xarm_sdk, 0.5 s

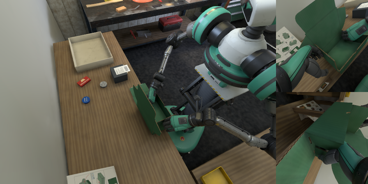R 455 -119 31, 82 -13 -55, 7 99 -13, 0, tips 16 38 124, 22 52 124, 5 49 123, -12 47 120, -27 49 109. L 379 116 137, 0 -17 -98, -94 35 -6, 50, tips 15 -14 125, 21 -79 125, 4 -80 125, -13 -80 121, -27 -82 109. Base. Camera 686 294 867, -24 -51 -83, -92 40 3
right.set_servo_cartesian([454.9, -118.7, 31.2, -167.2, 55.4, -173.6])
right.set_gripper_position(0)
right.move_thumb(15.6, 38.4, 124.4)
right.move_index(22.3, 51.6, 124.4)
right.move_middle(4.5, 49.0, 123.1)
right.move_ring(-12.0, 47.2, 119.8)
right.move_little(-26.8, 48.9, 108.9)
left.set_servo_cartesian([378.6, 116.3, 136.6, -176.3, -9.2, -110.9])
left.set_gripper_position(445)
left.move_thumb(14.8, -13.9, 124.5)
left.move_index(20.9, -78.9, 125.4)
left.move_middle(4.3, -79.5, 125.2)
left.move_ring(-12.5, -79.8, 121.1)
left.move_little(-27.4, -82.1, 109.4)
base.move(0.0, 0.0, 0.0)

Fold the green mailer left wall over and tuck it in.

right.set_servo_cartesian([455.5, -120.7, 24.7, -167.2, 55.0, -173.8])
right.move_thumb(25.4, 68.4, 110.4)
right.move_index(20.0, 38.9, 118.5)
right.move_middle(5.0, 37.6, 116.5)
right.move_ring(-11.0, 43.8, 118.5)
right.move_little(-26.7, 48.8, 108.9)
left.set_servo_cartesian([385.7, 110.3, 129.5, -173.1, -7.3, -122.4])
left.set_gripper_position(449)
left.move_thumb(14.8, -14.0, 124.5)
left.move_index(20.7, -79.5, 125.3)
left.move_middle(4.3, -80.3, 125.3)
left.move_ring(-12.5, -79.5, 121.1)
left.move_little(-27.5, -81.4, 109.4)
base.move(0.0, -0.2, 0.0)
